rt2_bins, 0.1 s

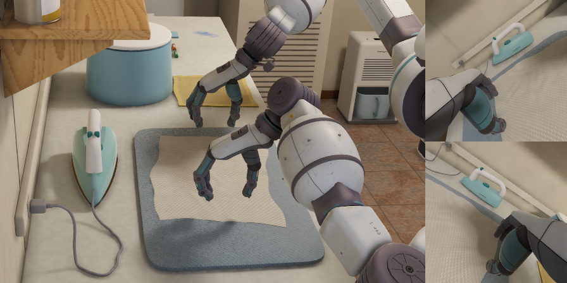R 647 -289 77, 0 0 -100, 100 -8 0, 63, tips 22 17 153, 30 101 155, 6 100 155. L 671 58 78, 0 0 -100, -100 8 0, 63, tips 21 -17 153, 30 -100 155, 6 -101 155. Camera 938 1306 851, -16 -87 -46, -99 15 6

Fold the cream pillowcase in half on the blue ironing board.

0 128 128 120 128 129 128 128 127 123 128 128 131 128 128 129 128 129 127 120 128 128 128 125 128 134 129 128 126 129 128 127 129
